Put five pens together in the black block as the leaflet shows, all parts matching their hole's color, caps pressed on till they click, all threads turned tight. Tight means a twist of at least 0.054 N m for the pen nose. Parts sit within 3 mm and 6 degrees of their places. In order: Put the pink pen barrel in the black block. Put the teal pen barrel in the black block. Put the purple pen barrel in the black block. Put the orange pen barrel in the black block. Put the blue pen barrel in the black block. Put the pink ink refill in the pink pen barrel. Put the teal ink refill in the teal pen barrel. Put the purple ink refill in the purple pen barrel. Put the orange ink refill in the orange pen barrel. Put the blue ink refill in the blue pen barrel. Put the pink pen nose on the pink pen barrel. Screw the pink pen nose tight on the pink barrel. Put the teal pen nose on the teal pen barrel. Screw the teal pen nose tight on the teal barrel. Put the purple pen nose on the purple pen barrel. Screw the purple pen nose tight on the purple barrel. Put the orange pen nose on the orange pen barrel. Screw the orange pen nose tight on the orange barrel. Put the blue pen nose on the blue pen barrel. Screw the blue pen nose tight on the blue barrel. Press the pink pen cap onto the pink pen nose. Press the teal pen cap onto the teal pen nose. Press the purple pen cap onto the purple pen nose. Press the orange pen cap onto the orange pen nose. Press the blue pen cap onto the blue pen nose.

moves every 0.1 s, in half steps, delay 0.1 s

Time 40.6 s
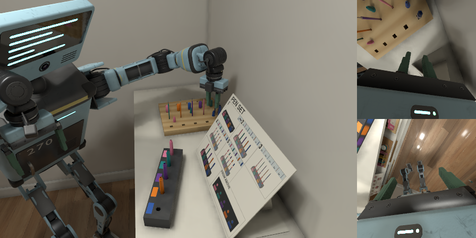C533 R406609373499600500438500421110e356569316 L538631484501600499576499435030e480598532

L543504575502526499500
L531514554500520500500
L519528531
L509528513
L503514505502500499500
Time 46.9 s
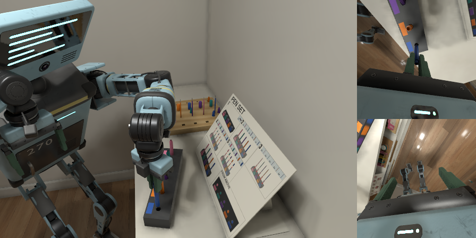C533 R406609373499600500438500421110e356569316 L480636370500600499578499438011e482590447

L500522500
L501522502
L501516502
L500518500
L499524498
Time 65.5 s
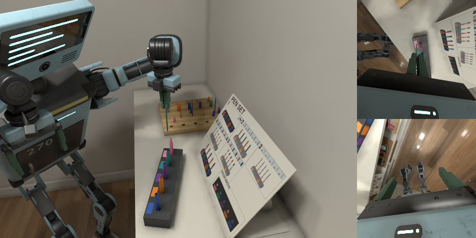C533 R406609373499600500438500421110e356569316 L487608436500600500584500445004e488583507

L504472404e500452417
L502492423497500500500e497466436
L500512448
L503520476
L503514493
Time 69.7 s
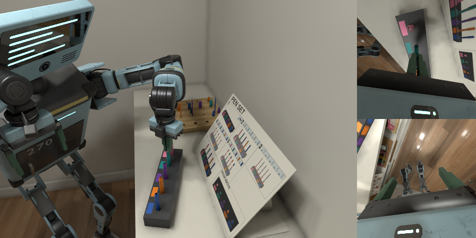C533 R406609373499600500438500421110e356569316 L488641418500600499584499445004e492592495

hold
L500500500500500500518
hold
hold
hold
L500496500
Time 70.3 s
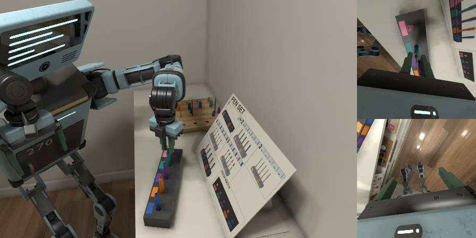C533 R406609373499600500438500421110e356569316 L488641418500600499584499445022e492592495

L500486500
L500476500
L500466500
L503458515
L513452542
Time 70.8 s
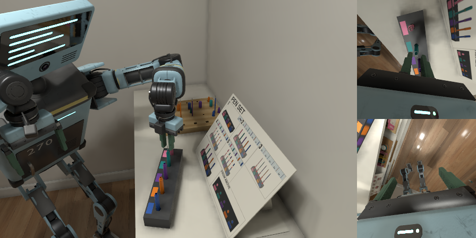C533 R406609373499600500438500421110e356569316 L488635418500600499584499445022e491589496

L521462571
L526482586e483502580
L528498595
L529500597
L529500597
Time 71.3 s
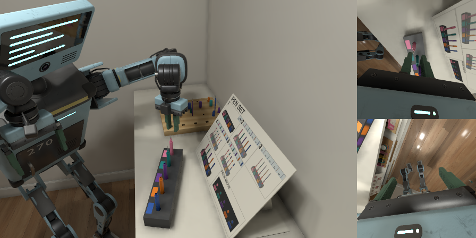C533 R406609373499600500438500421110e356570316 L494629440500600498584499445022e486592518

L527502598
L529502597
L529500597503500500500
L530500599
L529500597
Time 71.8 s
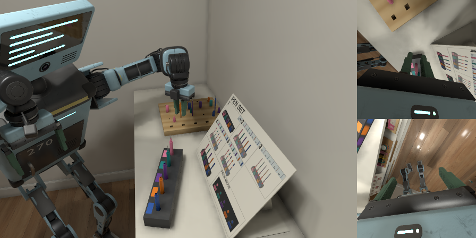C533 R406609373499600500438500421110e356570316 L502629466500600499584499445022e475599538

L529500597
L529500597
L529500597
L529500597
L529504594
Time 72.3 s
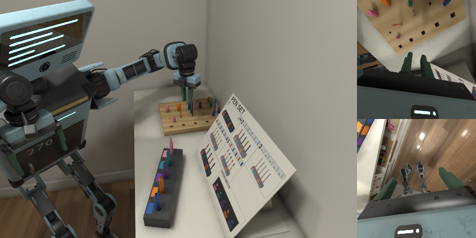C533 R406609373499600500438500421110e356570316 L509629493500600499584499445022e463604551

L528508593
Re499500498 L523516574e475518520
L513530542
L505528514
L500514503
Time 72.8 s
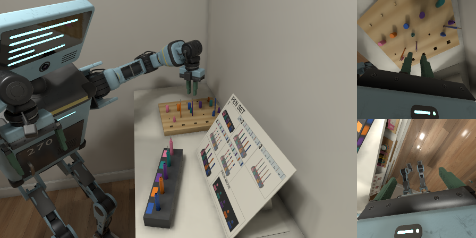C533 R406609373499600500438500421110e356570316 L515634512500600499584499445022e457607555

hold
L500500500
hold
L502510499
L500526497
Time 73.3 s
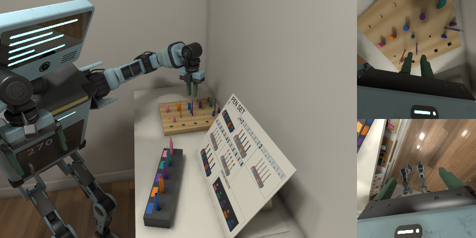C533 R406609373499600500438500421110e357570316 L515636512500600500584499445022e457608556

L499536498
L500538500499500498500
L500528500
L500512500
hold
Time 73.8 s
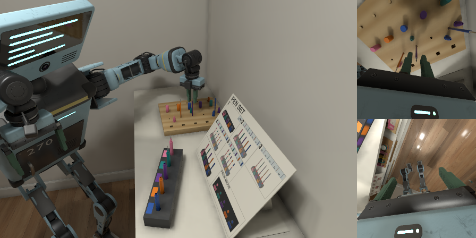C533 R406609373499600500438500421110e356570316 L515643512501600499584499445022e455608557

L500500500
L500500500500500500478
hold
hold
hold
hold
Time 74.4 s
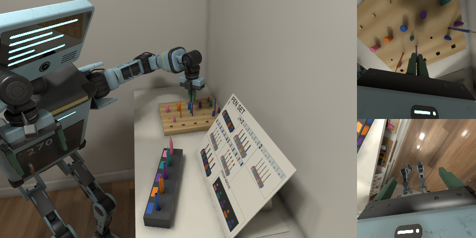C533 R406609373499600500438500421110e357570316 L515643512501600499584499445004e455608557

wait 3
L500490500
L500480500
L500470500
L499462496
L493450476
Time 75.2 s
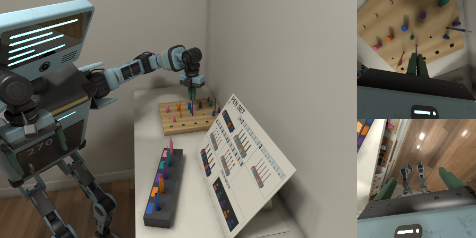C533 R406609373499600500438500421110e357570316 L515638512501600499584499445004e456607556

L487444453
L480452426
L475466408
L473474402
L472476400
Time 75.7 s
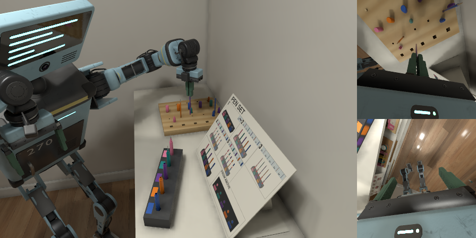C533 R406609373499600500438500421110e357569316 L510626494501600500584499445004e466602548

L472474400
L472474400e545466442
L473474399e544460437
L474472401e542460431
L473474402e540466425
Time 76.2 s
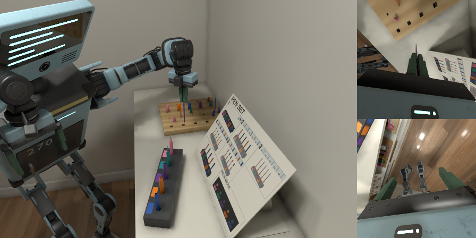C533 R406609373499600500438500421110e357569316 L502619466501600500584499445004e479593532

L472474400e535464424
L472474400
L472474400
L473474402
L474474401
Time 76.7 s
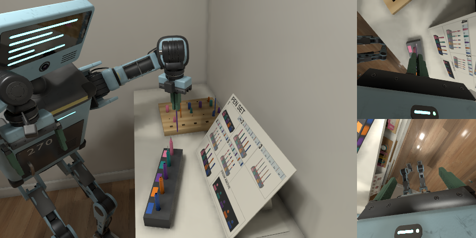C533 R406609373499600500438500421110e357569316 L495612439501600499584499445004e488584508

L473474399e508464407
L472474400e499462405
L473474402500500500500e494466404
L475478405
L479496424
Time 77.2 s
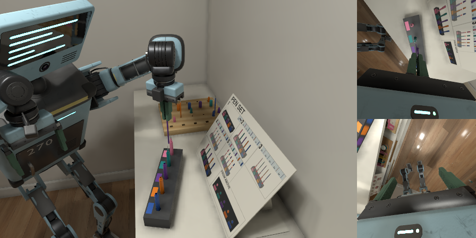C533 R406609373499600500438500421110e356569316 L488605412500600500584500445004e488575482

L484518450
L494520477
L500514493
L500506500
hold
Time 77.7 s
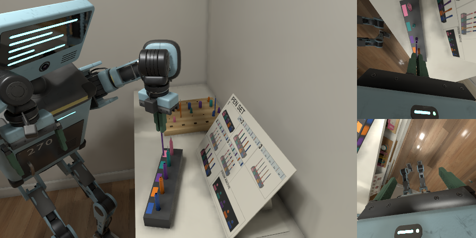C533 R406609373499600500438500421110e357569316 L485607402500600499584500445004e487576476

hold
L500500500
L500504500
L502510499
L502512499
L500510500
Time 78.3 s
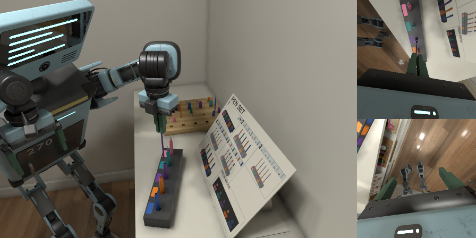C533 R406609373499600500438500421110e356569316 L485609402500600499584500445004e488576476

L500510500
L500510500
L499512498
L500510497
L502510499
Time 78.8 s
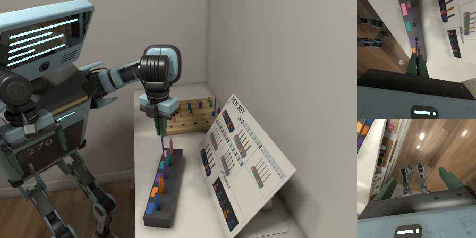C533 R406609373499600500438500421110e356569316 L485612402500600499584500445004e488578476

L500510500
L500510500
L500510500
L500510500
L500510500
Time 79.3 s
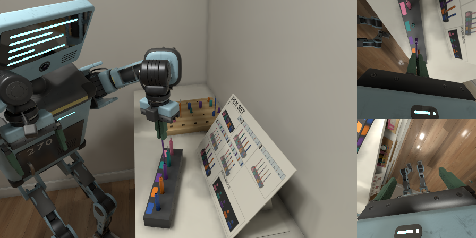C533 R406609373499600500438500421110e356569316 L485615402500600499584499445004e489579477

L500510500
L500510500
L500506500
hold
L500500500
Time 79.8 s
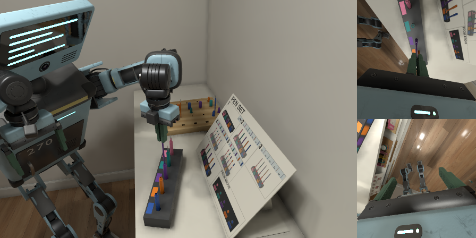C533 R406609373499600500438500421110e357569316 L485617402500600499584500445004e489580477

hold
L500502500
L500518500
L500536500
L500552500e506518508
L500560500
L500562500
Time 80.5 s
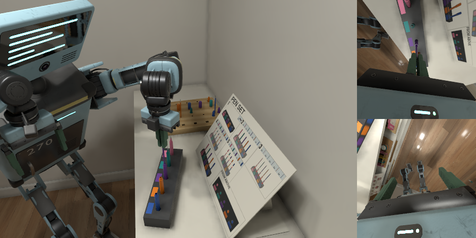C533 R406609373499600500438500421110e357570316 L485626402500600500584500445004e490584478

L500562500
L500556500
L500546500
L500530500
L500516500
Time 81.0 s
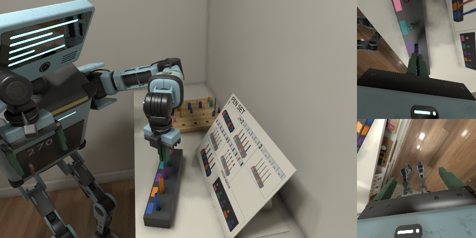C533 R406609373499600500438500421110e356570316 L485640401500600500584500445004e492591478

L500506500
hold
hold
L500500500500500500518
hold
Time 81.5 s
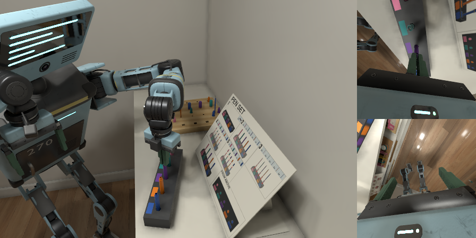C533 R406609373499600500438500421110e357570316 L485641401500600499584499445008e492591479

hold
hold
hold
L500492500
L500482500
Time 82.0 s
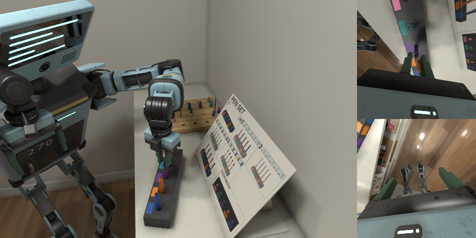C533 R406609373499600500438500421110e357570316 L485641401500600499584500445022e492591479

L499470498
L501460504
L503454529e498478528
L510456559e499478557
L511472582
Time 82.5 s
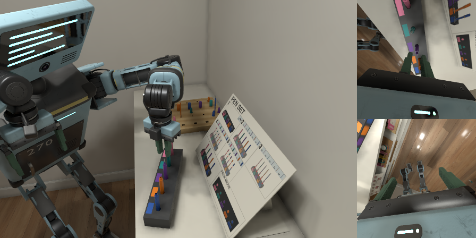C533 R406609372499600500438500421110e357570316 L486630408500600499584499445022e491586485

L513492596
L514500600
L515500602
L514500600
L514500600e473514594
